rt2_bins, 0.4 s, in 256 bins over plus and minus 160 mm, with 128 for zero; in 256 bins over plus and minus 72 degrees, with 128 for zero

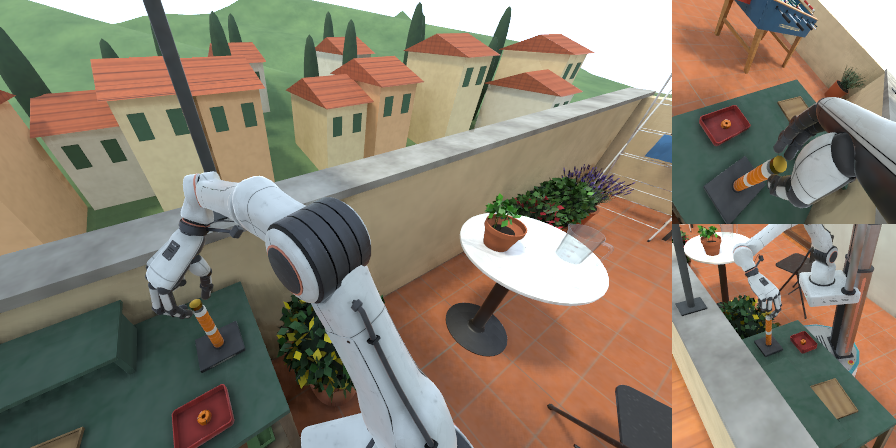R 472 424 1003, 1 1 -100, -68 73 0, 35, tips 21 38 177, 34 95 178, 9 95 178, -14 57 93, -30 55 85. Base. Camera 26 141 1565, 77 -16 -62, -20 -98 0

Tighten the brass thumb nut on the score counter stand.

0 129 130 128 129 128 172 217 128 132 127 128 124 128 128 123 127 128 128 128 128 128 128 128 128 128
